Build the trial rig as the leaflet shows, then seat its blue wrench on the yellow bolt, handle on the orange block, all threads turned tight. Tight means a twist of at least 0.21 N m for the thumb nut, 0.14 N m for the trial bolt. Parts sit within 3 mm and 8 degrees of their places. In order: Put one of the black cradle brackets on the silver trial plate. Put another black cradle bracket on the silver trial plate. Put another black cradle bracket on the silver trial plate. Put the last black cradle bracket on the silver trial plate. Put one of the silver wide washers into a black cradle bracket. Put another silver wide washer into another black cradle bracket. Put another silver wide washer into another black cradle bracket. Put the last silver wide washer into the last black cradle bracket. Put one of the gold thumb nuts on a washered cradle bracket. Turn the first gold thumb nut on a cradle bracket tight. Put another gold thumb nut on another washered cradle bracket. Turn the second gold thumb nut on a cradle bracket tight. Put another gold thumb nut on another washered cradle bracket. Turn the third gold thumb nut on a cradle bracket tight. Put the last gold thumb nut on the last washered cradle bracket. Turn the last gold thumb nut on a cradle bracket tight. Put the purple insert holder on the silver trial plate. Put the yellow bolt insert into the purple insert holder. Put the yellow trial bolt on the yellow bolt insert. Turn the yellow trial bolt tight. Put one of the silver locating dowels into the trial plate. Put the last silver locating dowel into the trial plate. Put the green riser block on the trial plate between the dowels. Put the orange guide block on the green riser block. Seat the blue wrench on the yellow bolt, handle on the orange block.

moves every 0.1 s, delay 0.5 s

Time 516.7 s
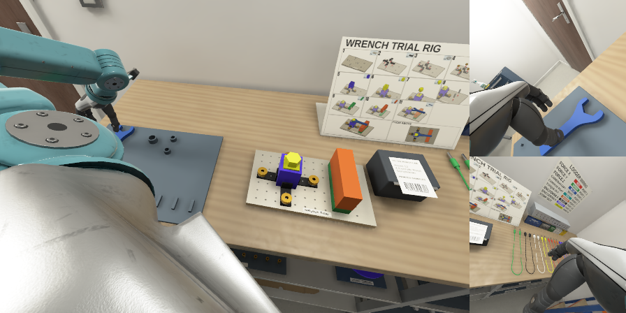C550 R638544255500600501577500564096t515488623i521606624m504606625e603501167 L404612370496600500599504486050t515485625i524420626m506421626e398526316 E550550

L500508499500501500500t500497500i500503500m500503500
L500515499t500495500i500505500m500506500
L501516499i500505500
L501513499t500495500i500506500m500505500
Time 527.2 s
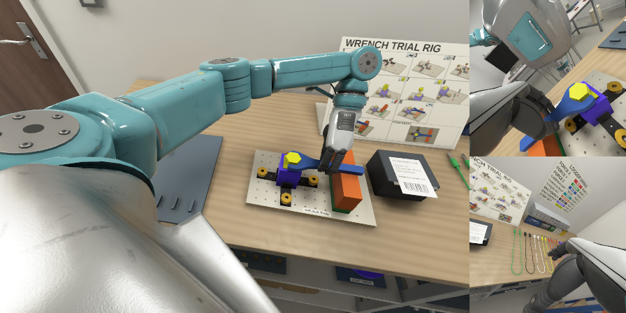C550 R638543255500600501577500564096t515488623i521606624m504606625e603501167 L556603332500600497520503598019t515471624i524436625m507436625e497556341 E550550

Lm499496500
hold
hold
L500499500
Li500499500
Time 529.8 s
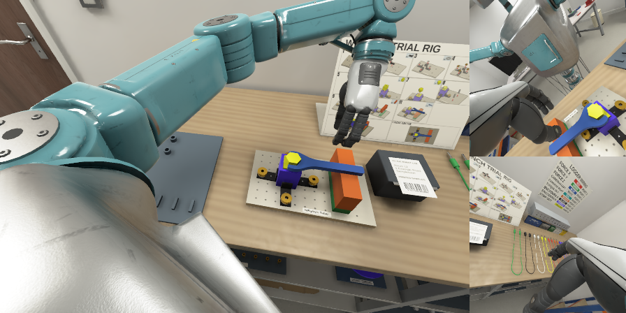C550 R638544255500600501577500564096t515488623i521606624m504606625e603501167 L556577332500600497520503598034t515478624i524428625m506429625e497540343 E550550

hold
hold
hold
hold
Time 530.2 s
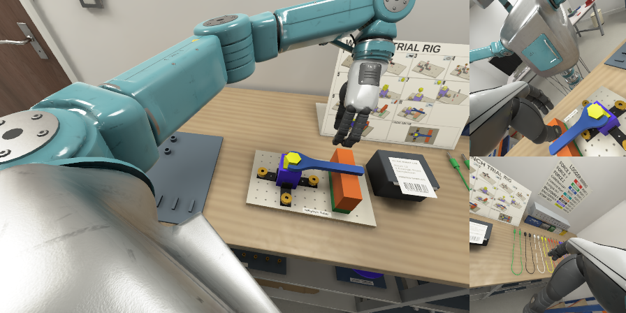C550 R638544255500600501577500564096t515488623i521606624m504606625e603501167 L556577332500600497520503598034t515478624i524428625m506429625e497540343 E550550

done
